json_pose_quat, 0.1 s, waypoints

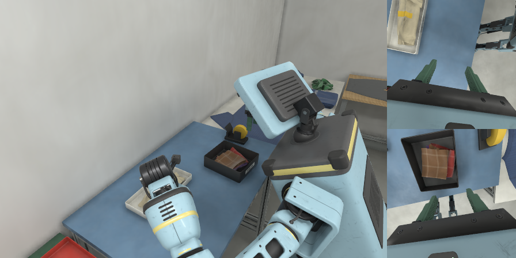R 381 -199 228, 0 1 -100, -1 -100 -1, 70. L 394 373 211, 0 -43 -90, -100 0 0, 70. Base. Camera 37 838 821, 47 -72 -50, -84 -54 -1
{"right": {"position": [0.381, -0.199, 0.228], "rotation": [0.006, -1.000, 0.003, 0.000], "gripper": 0.070}, "left": {"position": [0.394, 0.373, 0.211], "rotation": [0.154, 0.690, -0.691, 0.155], "gripper": 0.070}, "base": [0.000, 0.000, 0.000]}

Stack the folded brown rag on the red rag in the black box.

{"done": true}
